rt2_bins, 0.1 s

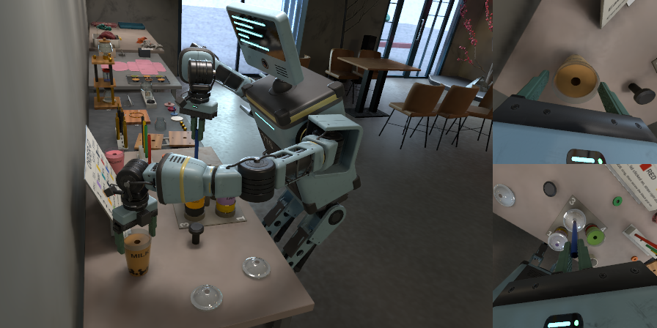R 428 58 322, 0 0 -100, 76 -65 0, 12. L 649 278 112, 0 -1 -100, -86 -51 0, 93. Base. Camera 715 1095 784, -37 -81 -46, -93 37 10

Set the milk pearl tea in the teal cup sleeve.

0 128 128 120 128 128 128 234 128 128 127 128 128 128 76 128 128 128
